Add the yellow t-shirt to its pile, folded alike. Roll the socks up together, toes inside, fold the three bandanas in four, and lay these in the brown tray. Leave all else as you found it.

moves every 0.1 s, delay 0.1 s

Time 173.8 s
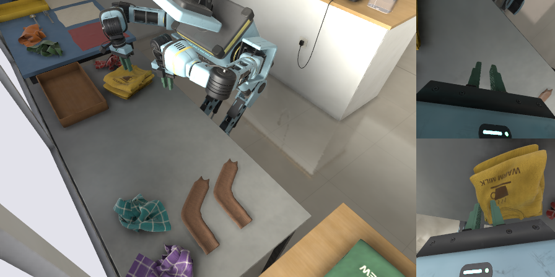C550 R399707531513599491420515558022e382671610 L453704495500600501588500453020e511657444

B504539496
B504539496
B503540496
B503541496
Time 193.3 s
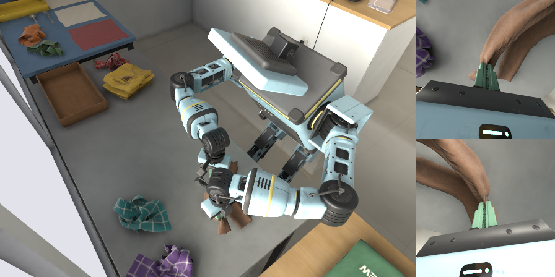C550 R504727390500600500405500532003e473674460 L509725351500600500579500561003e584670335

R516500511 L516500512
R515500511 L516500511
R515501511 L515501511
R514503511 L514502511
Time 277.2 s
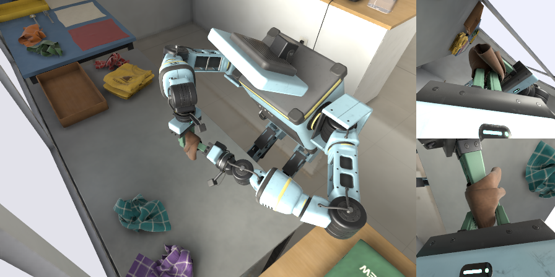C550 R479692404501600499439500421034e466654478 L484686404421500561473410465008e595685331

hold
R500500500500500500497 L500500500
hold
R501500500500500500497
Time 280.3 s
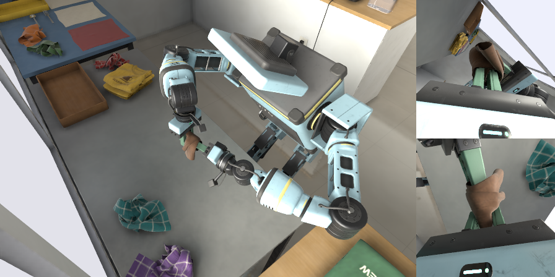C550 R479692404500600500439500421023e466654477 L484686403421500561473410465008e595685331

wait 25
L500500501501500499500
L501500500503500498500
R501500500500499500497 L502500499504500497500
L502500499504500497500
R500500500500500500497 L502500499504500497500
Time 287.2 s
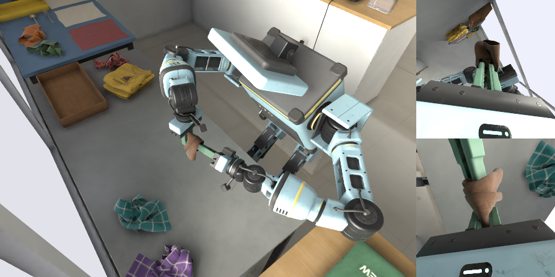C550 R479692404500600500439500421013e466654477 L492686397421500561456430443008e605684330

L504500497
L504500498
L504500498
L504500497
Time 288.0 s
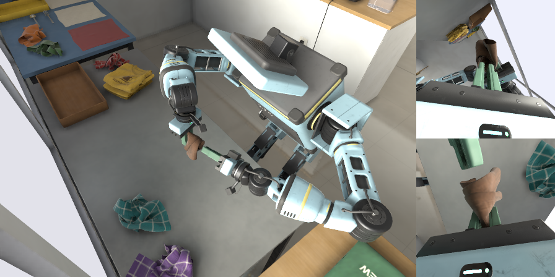C550 R479692404500600500439500421013e466654477 L497686394421500561456430443008e610684329

L508500493
L508500494
L508500494
L507500494
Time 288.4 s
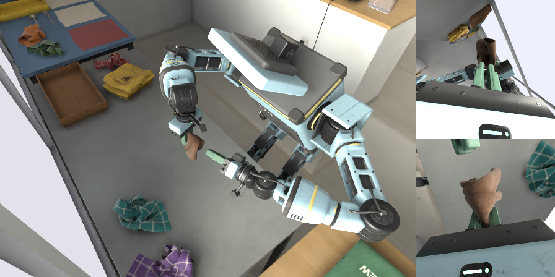C550 R479692404500600500439500421013e466654477 L500686392421500561456430444008e615684329

L505500496
hold
hold
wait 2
R499500501500501500500
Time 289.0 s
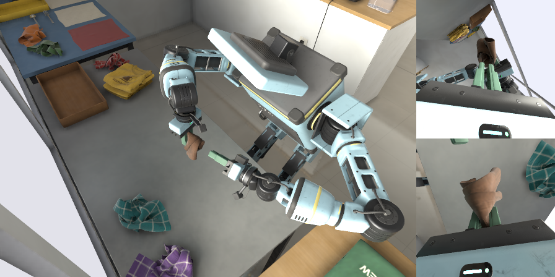C550 R479692404500600500439500421013e466654477 L502686390421500561456430444008e618684329

R497500501500503500500
R495500502500505500500
R493500503500507500500
R490500504499510500500
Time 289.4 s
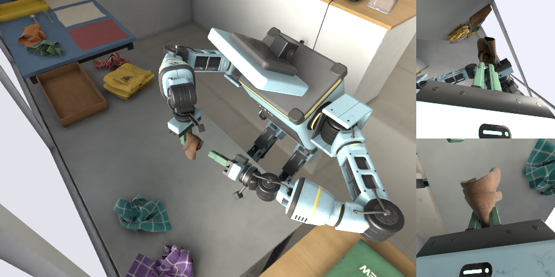C550 R478692404500600500436500423013e466654478 L502686390421500561456430444008e618684329

R489500505499512500500
R488500506500513500500
R487500506500513500500
R487501505500513500500
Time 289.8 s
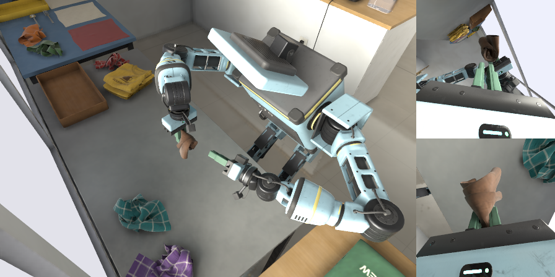C550 R473692406500600499424500435013e464655481 L502686390421500561456430444008e618684329

R487501505500513500500
R487500505500514500500e499496507
R488500506500514500500
R488500506500513500500 L500500500
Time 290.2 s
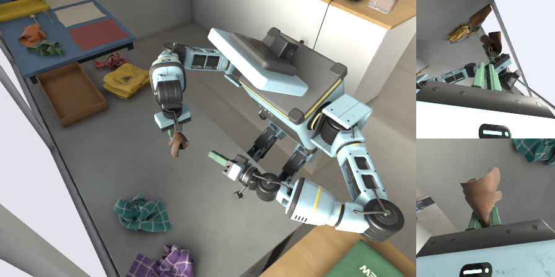C550 R468692408500600499412500452013e463654483 L502686390421500561456430444008e618684329

R487500506500513500500
R487501505500513500500
R487501505500513500500
R487500506500513500500
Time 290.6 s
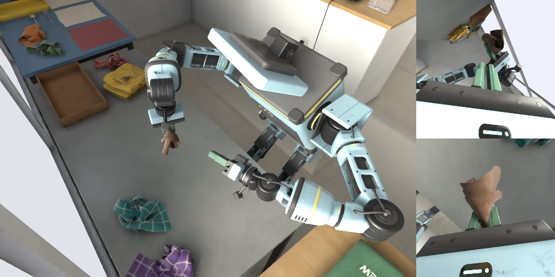C550 R462692411500600499405500470013e462654486 L502686390421500561456430444008e618684329

R487500506500514501500
R488501506500514501500
R488500505499513500500
R487500505499513500500
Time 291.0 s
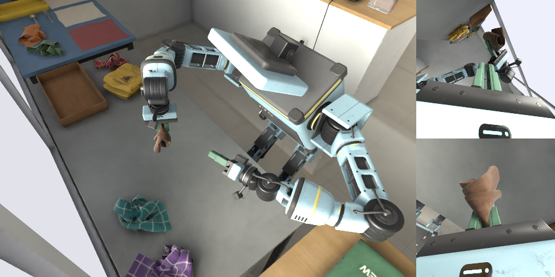C550 R457692413500600500400500490013e462655488 L502686390421500561456430444008e618684329

R487500505500513500500
R487501506500513500500e500496505
R488501506500513500500e500496505
R488500506500513500500e499500504
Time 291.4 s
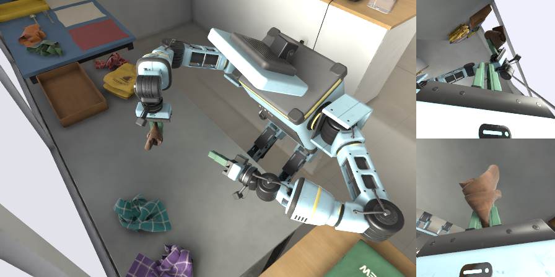C550 R451693415500600499400500510013e461654490 L502686390421500561456430444008e618684329

R487500505500513500500
R487500505500514500500
R487500506500514500500
R487500506500513500500
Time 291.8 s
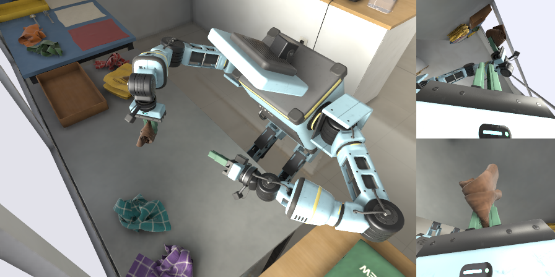C550 R445693418500600500404500530013e461655491 L502686390421500561456430444008e618684329

R487501505500513500500
R488501505500513500500
R488500506500513501500
R487500506500513501500
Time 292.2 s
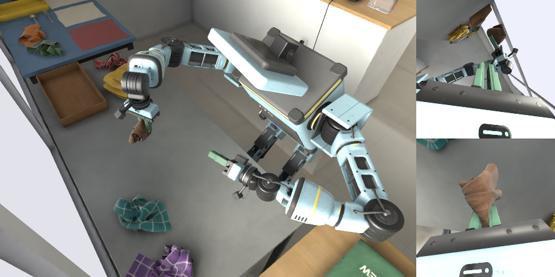C550 R440693420500600500412501548013e460655492 L502686390421500561456430444008e618684329

R487500505499513500500
R487500505499513500500e500498502
R487500505500513500500e501497501
R488500505500513500500
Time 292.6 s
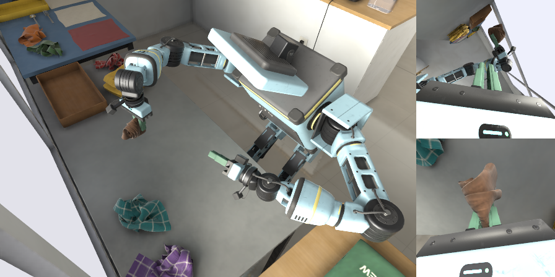C550 R434693423500600499424501564013e460655493 L502686390421500561456430444008e618684329

R488501505500513500497
R487501506500513500500
R488500505500513500500
R490500504500511500500
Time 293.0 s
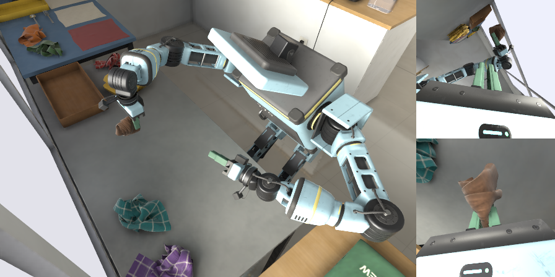C550 R428694425500600500438501578012e460655493 L502686390421500561456430444008e618684329

R492500503500508500500
R495500502500506501500
R497500502500504501500
hold
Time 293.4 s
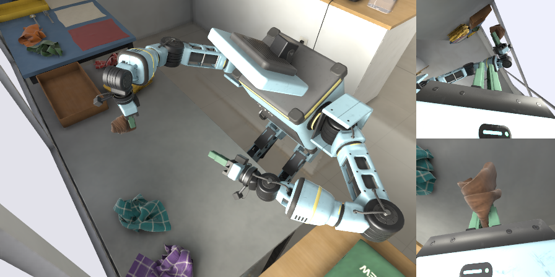C550 R425694426500600500449500586012e460655493 L502686390421500561456430444008e618684329

R499500500
hold
hold
hold
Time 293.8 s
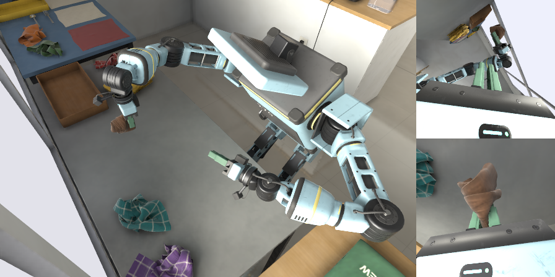C550 R424694427500600500450500587012e460655493 L502686390421500561456430444008e618684329

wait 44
L499499499501500499500
L497499497503499498500
L494498496506497496500
L492497494509496494500
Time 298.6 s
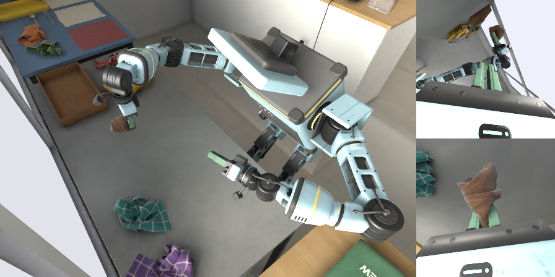C550 R424694427500600500450500587012e460655493 L501686389420500560456433441008e617683329

L491496492511495492500
L489497490514494490500
L487497488516493489500
L485496486519492488500
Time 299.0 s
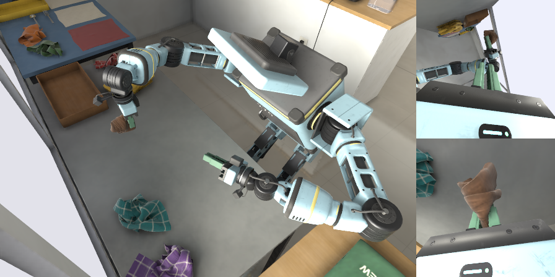C550 R424694427500600500450500587012e460655493 L497684386415500553453451426008e616682329

L484496485522491486500
L483497484524490485500
L482498482526489484500
L483499480528488483500
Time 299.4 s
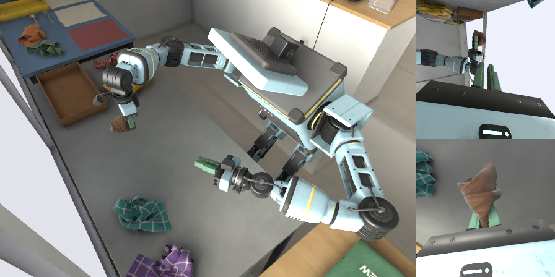C550 R424694427500600500450500587012e460655493 L489683379409503542458489410008e612680329

L483500480530487482500
L484502480532486482500
L485504481534485482500e490494501
L486505481535484482500e490493501
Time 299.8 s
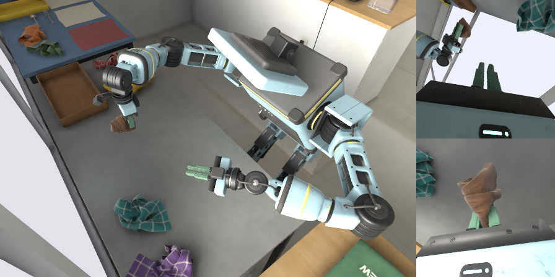C550 R424694427500600500450500587012e460655493 L482683370404512526480541411008e608678329

L488506482536483482500e488492502
L490508483537482482500e489491502
Re500500500 L492509485538481482500e488490503
L494511487538480482500e487490503
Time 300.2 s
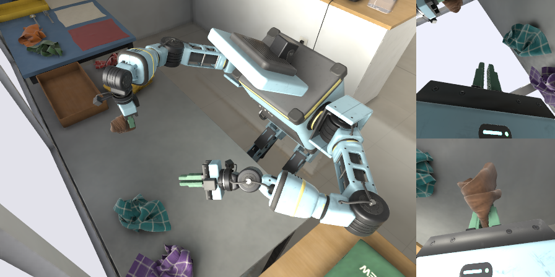C550 R424694427500600500450500587012e460655493 L477686362404527512517583446008e603674330

L497511489537479482500e488490503
Re500500500 L500512492536478482500e488489504
L502511495535477482500e489488504
L504512498534476482500e489490504
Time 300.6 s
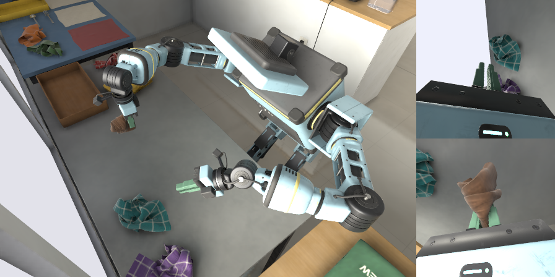C550 R424694427500600500450500587012e460655493 L476692358412548503548588507008e598670331

L507509497532474482500e487490505
L510510497528472480500e486488506
L512506497524471479500
L515505499521471479500
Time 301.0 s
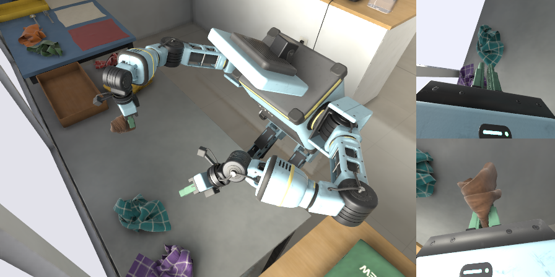C550 R424694426500600500450500587012e460656493 L480696357429570498553557563008e593665333

L517502501519472480500
L519500504516474480500
L521497506514475481500
L521496507511476482500e486493508
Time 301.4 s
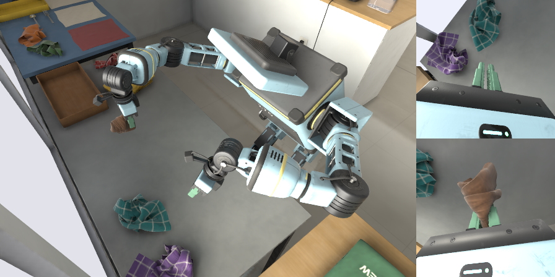C550 R424694426500600500450500587012e460655493 L487696357454589495532521592008e586659336

L521494508509478483500
L520493509508481484500
L519491509506483486500
L518491508504485487500
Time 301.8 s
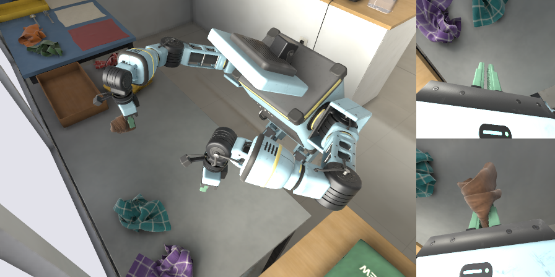C550 R424694427500600500450500587012e460656493 L496694361478598498504503600008e581656340

L516491507503487489500e493496505
L513492506502489490500e494499504
R500500500 L511494505501491492500
L508495504501493494500
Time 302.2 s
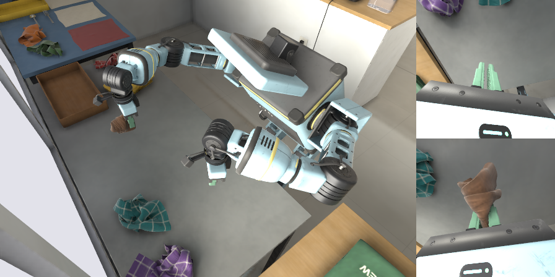C550 R424694426500600500450500587012e460656493 L503690364494600499485500599008e578653342

L506496503501495496500
L504497502500498497500
hold
L500500500500500500500
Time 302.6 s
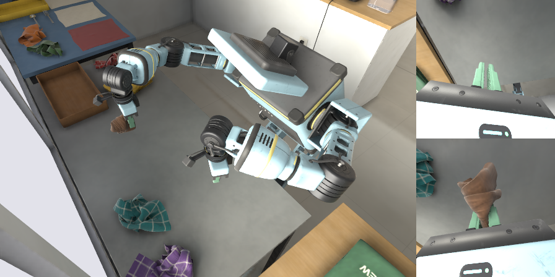C550 R424694427500600500450500587012e460656493 L505688365500600500479500598008e577652343

hold
hold
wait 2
B500499500
B500496500
